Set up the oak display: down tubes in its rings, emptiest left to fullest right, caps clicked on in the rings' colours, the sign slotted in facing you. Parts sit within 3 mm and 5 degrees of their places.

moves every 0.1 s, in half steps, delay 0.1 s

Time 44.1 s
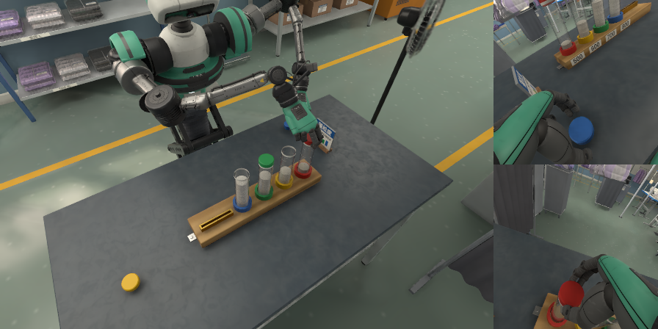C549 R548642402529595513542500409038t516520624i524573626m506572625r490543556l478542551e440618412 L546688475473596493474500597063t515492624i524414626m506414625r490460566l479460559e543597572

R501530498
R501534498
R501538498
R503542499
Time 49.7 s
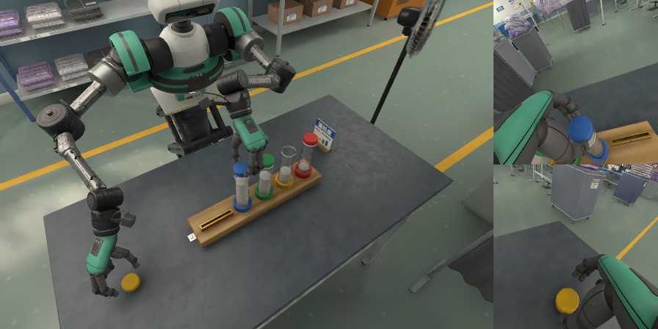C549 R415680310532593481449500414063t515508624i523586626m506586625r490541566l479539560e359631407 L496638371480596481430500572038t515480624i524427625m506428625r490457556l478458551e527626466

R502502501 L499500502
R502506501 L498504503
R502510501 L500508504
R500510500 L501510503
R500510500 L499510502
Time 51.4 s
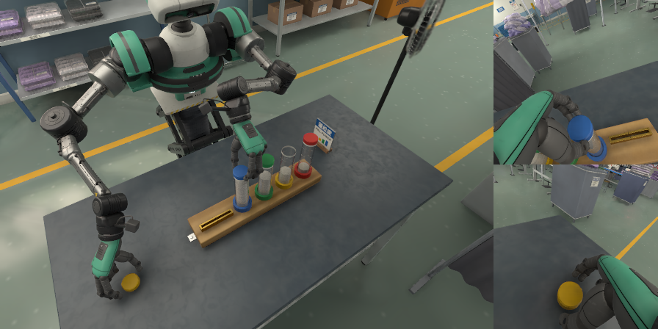C549 R415687310532593481449500414063t515508624i523586626m506586625r490541566l479539560e360633407 L495643371480596480431501572037t516480624i525427625m506428624r490457556l478458551e528629468

L501540498
L501544498
R502504497 L500502496503500499500
hold
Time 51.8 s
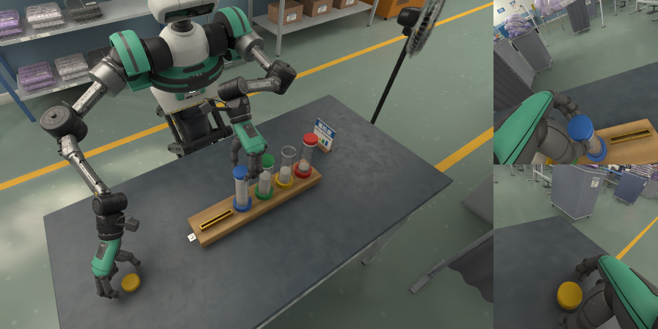C549 R415687310532593481449500414063t515508624i523586626m506586625r490541566l479539560e360633407 L495644371480596479431502572037t517479624i525427625m506428624r490457556l478458551e529630468

hold
hold
hold
hold
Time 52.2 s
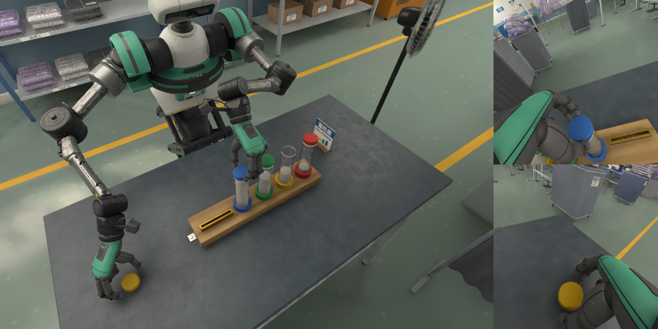C549 R416687310532593481449500414063t515508624i523586626m506586625r490541566l479539560e360633407 L495643371480596480431501572037t516480624i524427625m506428624r490457556l478458551e528629467

hold
R499506497t500505500i500497500m500496500 L500504500503498499500t502478494i498512497m500511497
R499508497t500510500i500491500m500490500 L499504502503496499500t500496500i500502500m500502500
Rt500512500i500489500m500488500 L499504502502496501500t500501500i500499500m500499500
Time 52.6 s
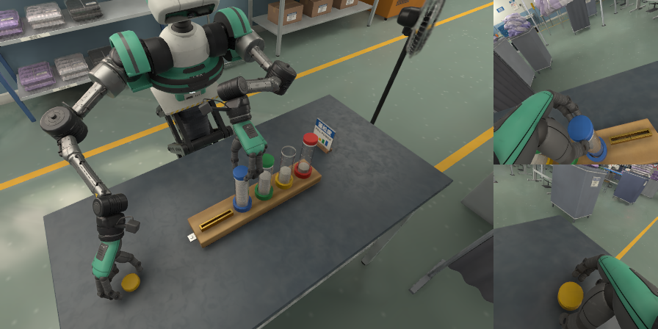C549 R415688310532593481449500414062t515508624i523585626m506585625r490541566l479539560e360634407 L495643371480596480430500572038t516480624i524426625m506428625r490457556l478458551e528629467

Rt500511500i500489500m500488500 Lt500501500i500498500m500498500
Rt500510500i500488500m500488500 L500502500t500501500i500498500m500498500
Rt500504499i500497499m500498499 L500498500t500502500i500498500m500498500
Rt502519496i499492498m500493497r500500498l500500498 L502480501500498500500t499508500i500493500m500492500r500502502l500501502
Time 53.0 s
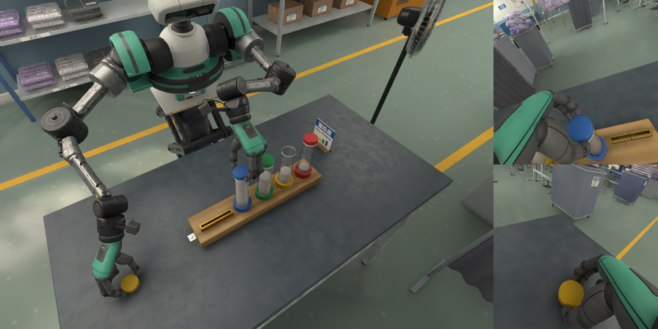C549 R415688309532593481449500414041t515518625i524574626m506573626r490541566l479539560e360634407 L495643371480596481429500571043t516482624i525424625m506425625r490457556l478458551e528629467

Rt503533490i498487496m499488494r500500497 L506460506500494500500t499511500i499489500m500488501r500501504l500501503
Rt503536488i498484496m499484494l501500497 L521452527501486498500t499509500i499492500m500491501r500503505l501502506e512472503
R499496502t503534489i498482495m499483494r500500497 L539456550503476499500t499504500m500496500r500501506l500501504e537460521
R501474503500498500500t502525493i499485497m500486496r500500497l501500497 L558466567502470501500l500500503e557454538
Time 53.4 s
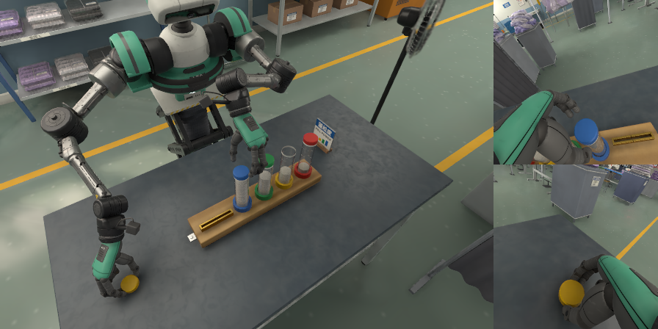C549 R415688309532593481449500414038t515520624i523574625m506573625r490541563l479539558e360634407 L497637373482596480426500567062t516492624i524414626m506415626r490459559l478460554e529625467

R507450504500494500500 L569476578502466501500r500500504l500500502e559470546
R519428514500490500500t502526493i499486497m500487496r500500497l500500498 L575484584503464499500e553488547
R535416527500486500500l500500498 L576490583504464500500r500500502e555480555
R550414536500484500500 L577498581504466500500l501500501e555462563
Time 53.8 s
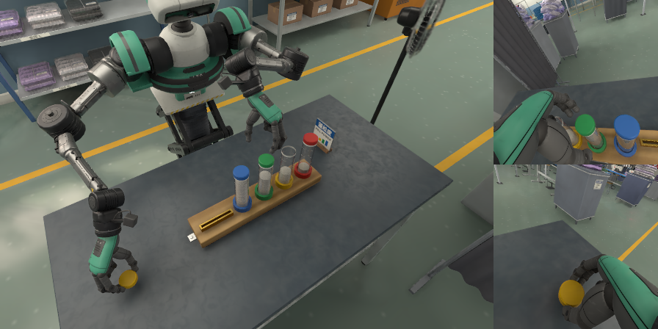C549 R418677312533593483454500411038t515519624i524573625m506572625r491540560l479540554e358630407 L513631391488596476410499544064t515493624i524414626m506414625r490460565l478460558e543618479

R561422545500484500500t503530491i498484496m500485495r500501497l500501498 L580502580504466500500e553452571
R569432552500484500500t503529492i498485497m500486496l500501498 L581506579504464500500e548454575
R572436554500482500500t502526493i498486497m500487496 L582512577504464500500l500501501e539454574
R575438554502482501500t503530491i498484496m499485495r499501499l500501499 L581518574504464500500e534458578
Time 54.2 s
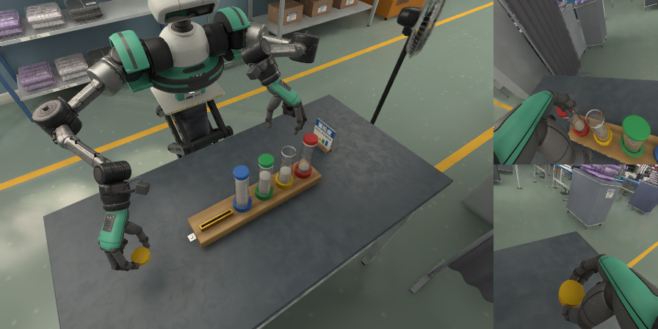C549 R430662320534593486464499407038t515520624i524573625m506572625r491541557l479540552e358627407 L528631406493597476403499523064t515493624i524414626m506414625r490460566l479460559e552611491

R577442555502484501500t503528492i498485496m499486495 L581520570504464500500e524458571
R577446558500484500500t503526493i498486497m500487496r499501499l500501499 L581526570504466500500e519466571
R578448556501482498500r500502499 L581530570503466499500e516486564
R578450556501482498500 L581536567503466499500
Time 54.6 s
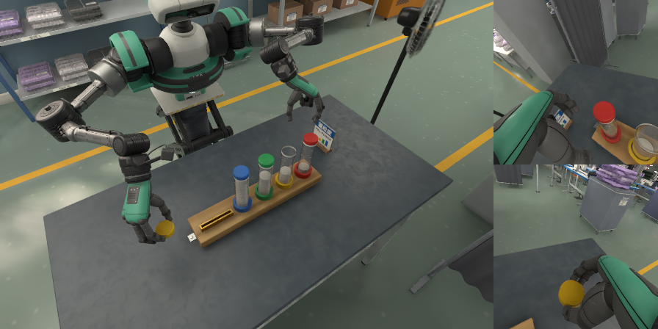C549 R446650332535593490475499403038t515519624i524573625m506572625r490542556l478541551e364625403 L545636421499597477400499497064t515493624i524414626m506414625r490460566l479461559e558602507

R580450557500484500500 L580538564503466499500
R582454558500484500500 L578544563506464499500
R583456559500482500500 L575546561504464498500
R583460559500482500500e557486484 L568554557503466499500e506518539
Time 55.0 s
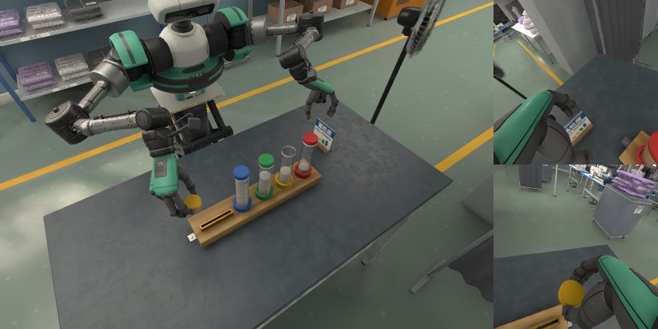C549 R464640345537593495488500401038t515519624i524573625m507572625r490543556l478542551e373624400 L563644435505598479404499471064t515493624i524414626m506414625r490460566l479461559e561606519

R583462559500484500500e561482486 L560562551503468499500
R585468560500484500500e566486489 L542558535503474499500
R587472561501482498500e568488493 L522548518501480498500
R587480561501482498500e569488496 L507528507
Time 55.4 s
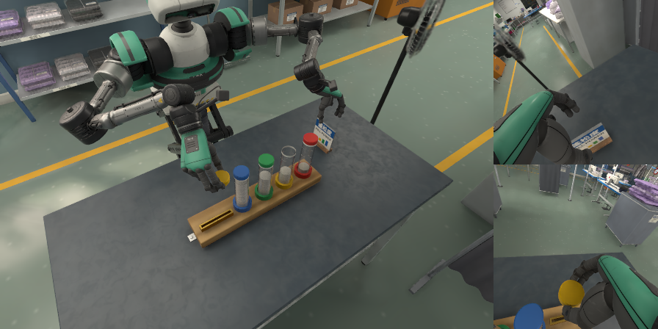C549 R482632357537593500500499400038t515519624i524573625m507572625r490543556l478542551e387621396 L576656446510598483413500450064t515493624i524414626m506414625r490460566l479461559e562610525

R587484561500484500500
R587490564500484500500
R589492565501484498500
R589502565501484498500
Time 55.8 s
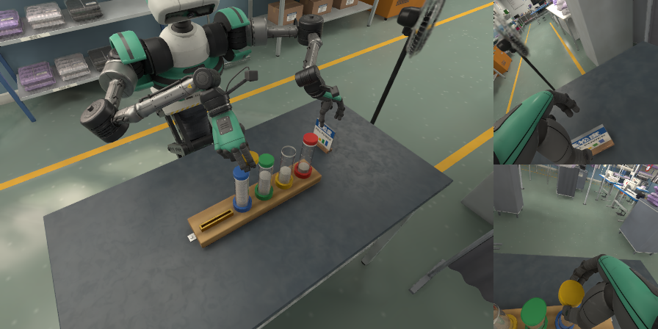C549 R504628373536593505514500401038t515519624i524573625m507572625r490543556l478542551e406619397 L577660447512598483416501446064t515493624i524414626m506414625r490460566l479461559e562612525

R588510562498484499500e570494516
R585518560498484499500e564496519
R577526555501484498500t502528492i498485496m499486495e557504519
R555536541501486498500t502532491i498483496m499484495
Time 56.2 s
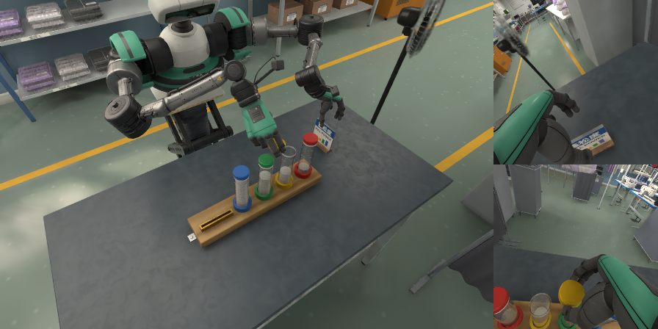C549 R520630384536593509525500403038t515519624i524573625m507572625r490543556l478542551e418618400 L577660446511598483416501447064t515493624i524414626m506414625r490460566l479461559e562611525

R532538525500490500500t503535488i498482495m499483494
R514522508t503534489
Rt502526493i499486497m500487496
hold
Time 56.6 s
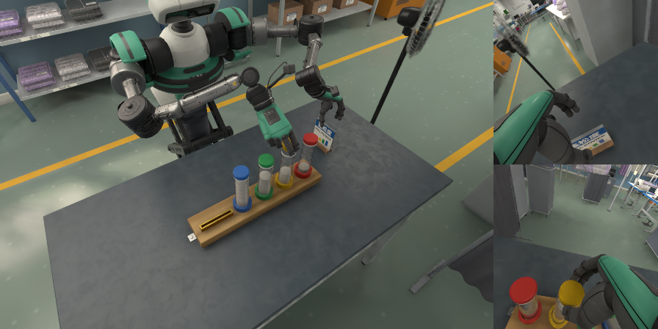C549 R529637390535593512532500405038t515520624i524573625m506572625r490543556l478542551e423620402 L577660446511598483415501447064t515493624i524414626m506414625r490460566l479461559e562612525

hold
R499500502 L500500500
Lt500497500i500502500m500503500
R500502500 L500504500t500492500i500508500m500508500
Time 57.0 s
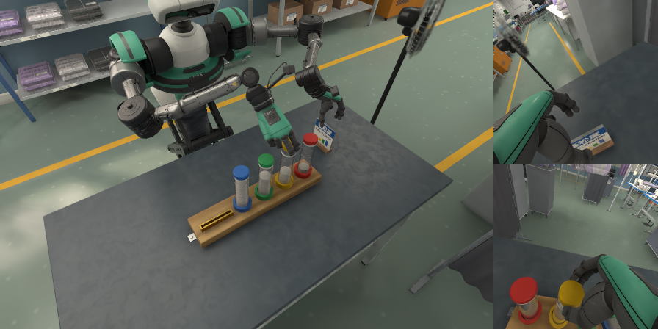C549 R529637390535593512532500405038t515519624i524573625m506572625r490543556l478542551e423621402 L577660446511598483416501447063t515493624i524414626m506414625r490460566l479461559e562611525

R500504500 L498508499t500488500i500512500m500512500
R499506502 L498512499t500489500i500512500m500512500
R499508502 L499512497t500490500i500511500m500510500
R499508502 L499510497t500492500i500506500m500505500
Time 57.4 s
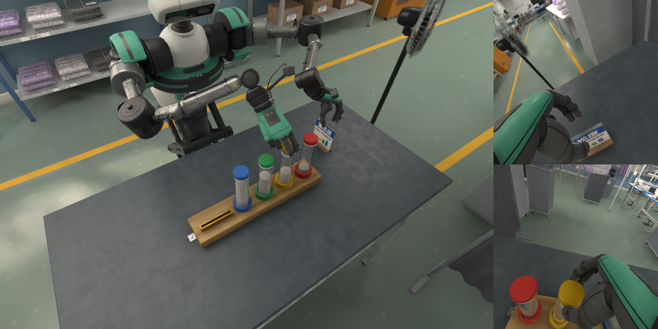C549 R529638390535593512532500405038t515519624i524573625m506572625r490543556l478542551e423621402 L577662446511598484415501447039t515481624i524427626m506427625r490460566l479461559e562612525

R499508502 L500510500t500497500i500504500m500503500
R500506500 L499510502m501500500
R500506500 L499510502t500496499i500504499m500504499
R500508500 L500510500t500498500i500501500m500501500
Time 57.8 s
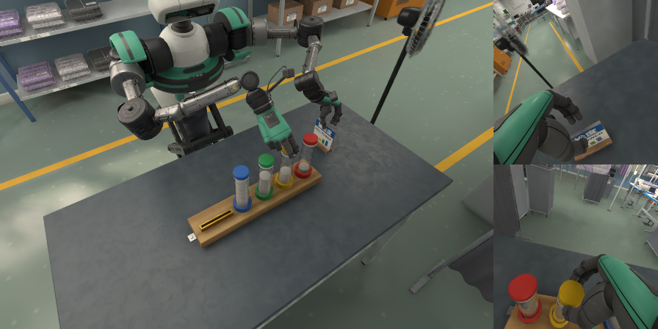C549 R529640390535593512532500405038t515519624i524573625m506572625r490543556l478542551e423622402 L577664446511598483416501446030t515476624i524432626m507431625r490460566l479461559e562613524

R499508502 L500512500t500495499i500502499m500502499
R499506502 L500512500t500501500i500498500m500499500
R500506500 L498510499t500501500
R500506500 L500510500m500499501
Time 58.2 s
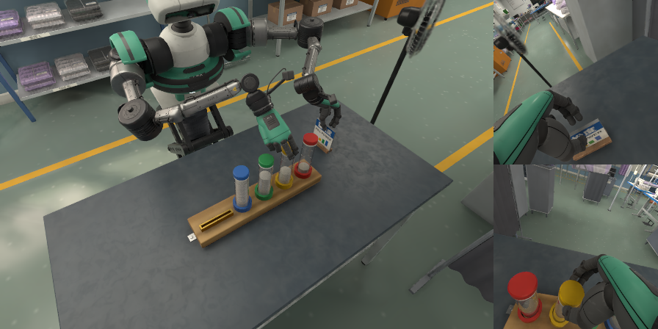C549 R529642391535593512532500405038t515519624i524573625m506572625r490543556l478542551e423623402 L577667446511598484415501447025t515473624i524433625m506433624r490460566l479461559e562614524

R500506500 L499510502
R500508500 L499510502
R500510500t503528492i498485496m500486495 L500512500
R500512500500500500500t503532491i497483496m500484495 L501512498
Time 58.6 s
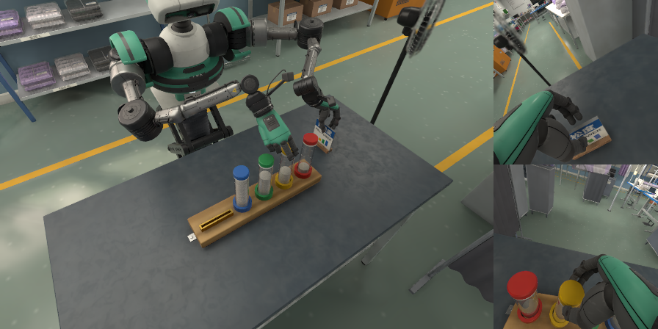C549 R529643391535593512532500405038t515519624i524573625m506572625r490543556l478542551e423624402 L576669446511598483415501447027t515474624i524432625m506432625r490460566l479461559e562615524

R500516500t503535489i497481495m500483494
R500520500t503537488m499482494
R500524500 L500500500
R500528500
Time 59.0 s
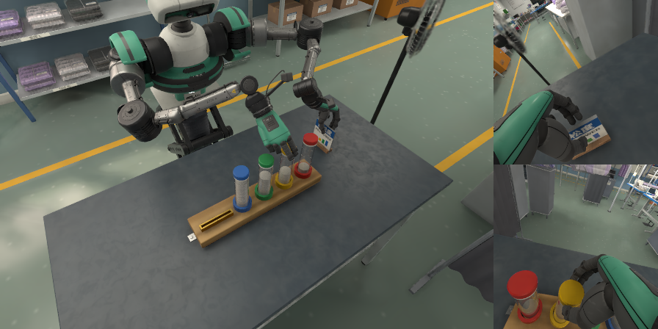C549 R529643391536593511532499405038t516520624i524573625m506572625r490543556l478542551e422624402 L576670446512598483416501447027t515474624i524432625m506432625r490460566l479461559e562615524

R501532498
R501538498
R501542498
R502502497502500501500
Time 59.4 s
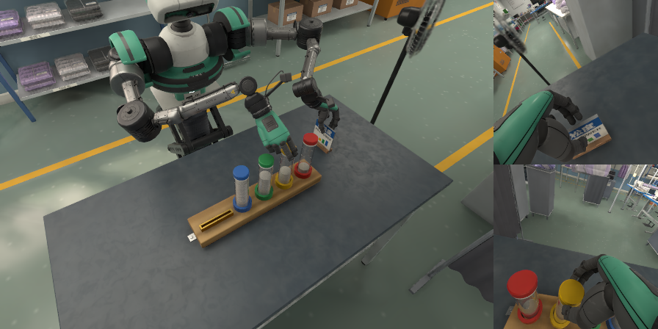C549 R529643391537592511532498405038t517520624i524573625m506572625r490543556l478542551e422625402 L576670446512598483415501447027t515474624i524432625m506432625r490460566l479461559e562615524

R504502498502500504500
hold
L500498500
hold
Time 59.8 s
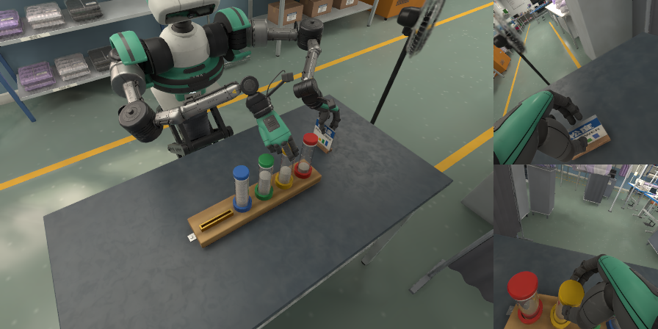C549 R529643390536593512532500405038t516520624i523573625m506572625r490543556l478542551e422625402 L577671446511598483415501447027t515474624i524432625m506432625r490460566l479461559e562615524

hold
R500504500501504503500t502530491i499484496m500486495 L501504498t500498500i500501500m500502500
R500504500501506503500t501512498i500494499m500494499 L501508498t500496500i500504500m500505500
Rt500499500i500501500m500501500 Lm500505500
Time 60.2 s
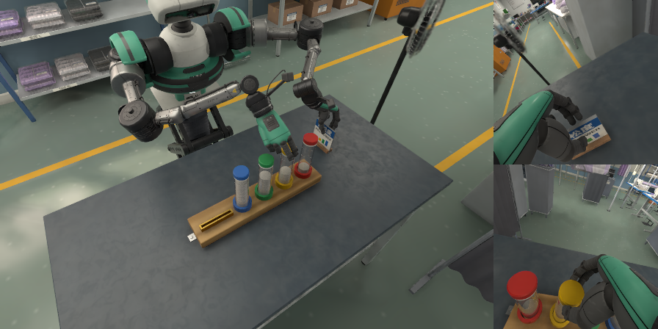C549 R529643391535593511531500405038t516519624i524573625m506572625r490543556l478542551e423624402 L577671446512598483416501447026t515473624i524433625m506433625r490460566l479461559e562615524

Rt500499500 Lt500496500i500504500m500505500
Rt500499500i499502500m500502500 Lt500497500i500504500m500505500
R500498500t500499500i499502500m500502500 Lt500497500i500504500m500505500
R500480500t500495500i499505500m500505500r500499501l500500501 Lt500497500i500504500m500505500
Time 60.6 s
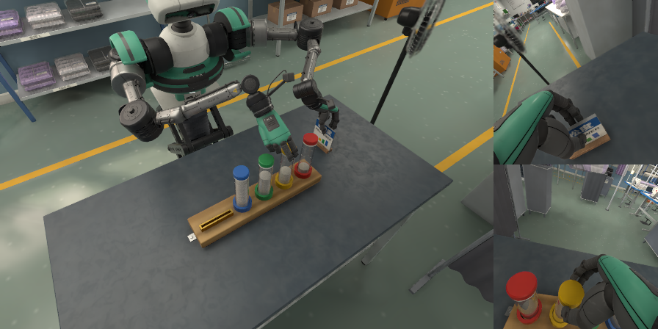C549 R529643391535593511530500405043t516517624i524575625m506574625r490543556l478542551e423624402 L576671446512598483415501447015t515469624i524438625m506440625r490460566l479461559e562615524

R496460500500502500500t499490500i500510500m500511500r500498504l500498504 Lt500497500i500504500m500505500
R478450491500508500500i500510500m500511500l501497504 Lt500496500i500504500m500505500
R455454481500512500500i501506500m500507500r500498506l500499504 Li500504500m500506500
R429468470499514502500t500499500r500500504l500500502e452486482 Lt500496500i500505500
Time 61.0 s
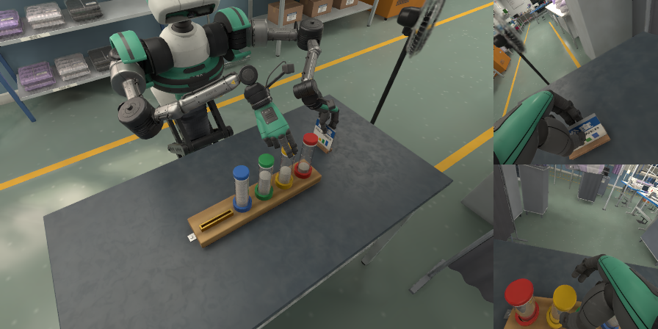C549 R524634389536593509525500403063t515507624i523586625m506586625r490541560l478539555e421621401 L577672446511598483415501447005t515465624i524443625m507446626r490460566l479461559e562615524

R413480462501516503500r500500504l500500502e436492479 L498496499t500501500i500505500m500501499
R405490460501518503500r500500503e427500481 L498480499i500505500
R402498460501518503500l500500502e425506484 L496464500500502500500t500492498i499502499m499506498
R402500460501518503500r500500502e422506489 L473460495499508497500t501483494i498504497m499509496r500500497l501499498
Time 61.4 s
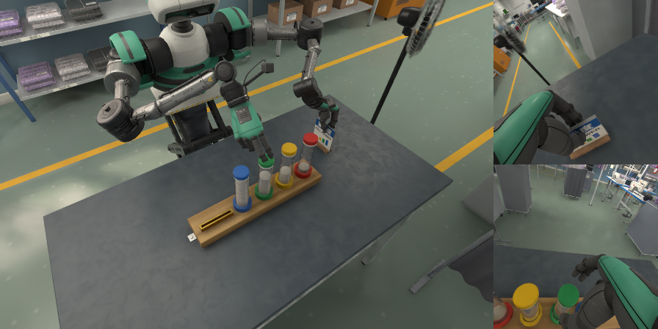C549 R508631381536593505514500401063t515508624i524586625m506586625r490541564l478539557e410620398 L576669446511598483415501447004t515467625i524448626m507447625r490460566l479461559e562615524

R402502460501518503500r500500501l501500502e422506493 L445470487500516496500t502477492i498506497m499511495
R402502460501518503500e424504497 L418476477500524493500i498507497l501500497
R403502459501518503500e423504502 L399480473501528491500t502481493r500500497l500500498
R405502460501518503500l500500501e426502506 L392484468501532491500i498509496m499511494l500500498
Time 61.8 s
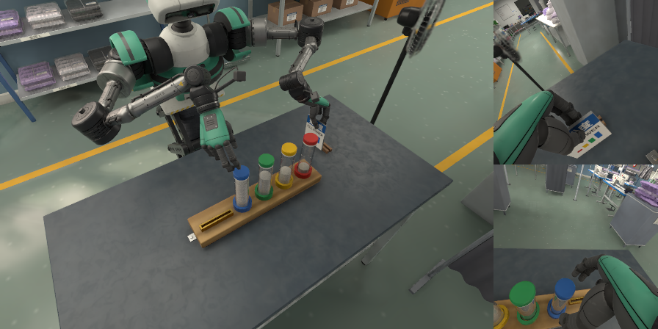C549 R487632373535594500501500400063t515508624i524586625m506586625r490541566l479539559e393621396 L563663442513597482409504459001t516463624i523446625m507448626r490460563l479461557e562613522

R405500460501518503500e425500510 L392486466501532491500r500500497l500500498e489488441
R404502461501518503500e428500514 L392490466501532491500e483470433
R404500461500518504500e429498519 L391490463500530493500m497511494r499500497l500499498e476446426
R404502461501518503500e430496522 L394490462501530494500e463434423
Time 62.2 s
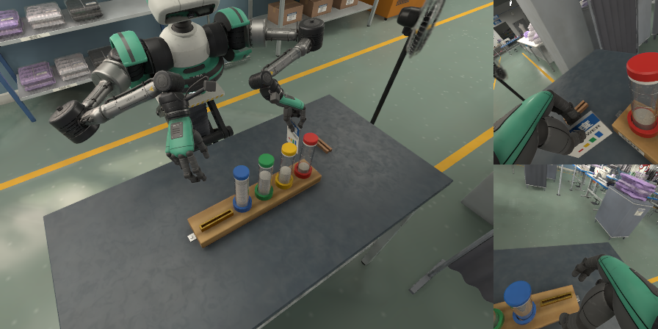C549 R466632364533594496487500401063t515508624i524586625m506586625r490541566l479539559e377622398 L540660435516596479402512481001t516463624i523447625m509449626r491460560l479461555e559609509

R405502460501518503500 L395490460501532494500t500481493r500499498l500499498e451434420
R407502461501516503500 L397494457501532491500e448452421
R415498463501516503500 L398494453501532491500
R431502471501514503500 L399496451500532493500i499508497r500499499l500499498
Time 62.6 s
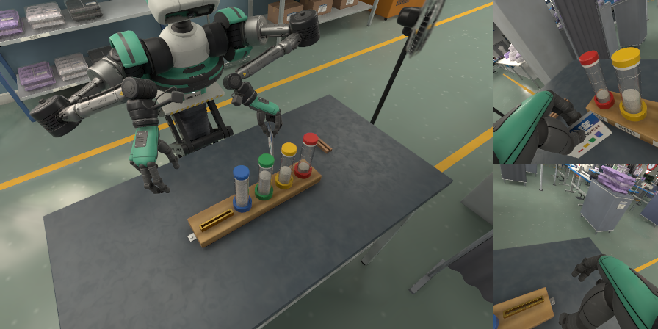C549 R445632356531595492475500403063t515508624i524586625m506586625r490541566l479539559e362621404 L518658425517596476402518504001t516463624i523446625m508448626r490459558l479459552e550597492

R450500478499510502500 L400496449500532493500
R474500489 L403496447500532493500
L404498442500532493500r499499499
L407498437498532492500e432498446
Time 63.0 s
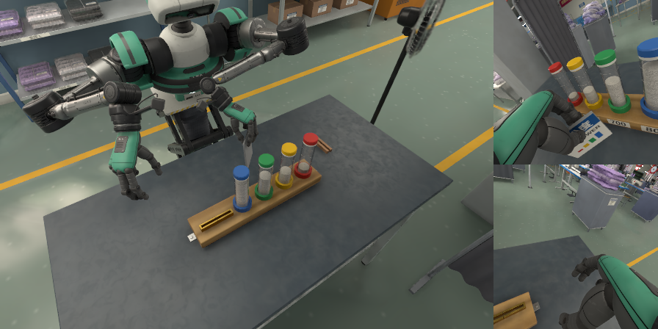C549 R436632352530595490469500405063t515508624i524586625m506586625r490541566l479539559e356620407 L496658414516595473407524527001t516463624i524447625m508448626r490458557l478458551e537596476

L409500434498532492500e429498451
R499498502 L414498430499532490500e434500459
L417496425500532493500e439518462
L424496417500532493500i498507497m497512493e453544466
